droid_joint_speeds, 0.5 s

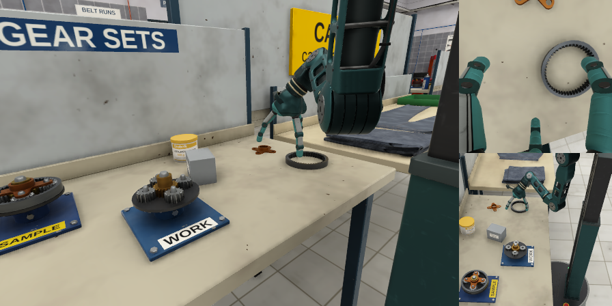R joints 37 -1 117 43 -97 105, 394 -133 92, 19 -7 -98, -67 -74 -7, 148, tips 0 -84 153, 73 42 153, -73 42 153. Torso joints 778. Base. Camera -174 361 295, 85 -43 -31, -47 -88 -5

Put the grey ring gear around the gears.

[0.28, 0.39, -0.79, -0.08, 0.00, -0.10, 0.00, 0.000, 0.000, 0.000, 0.000, 0.000, 0.000, 0.000, 0.000, 0.000, 0.000, 0.000, 0.000, 0.000]
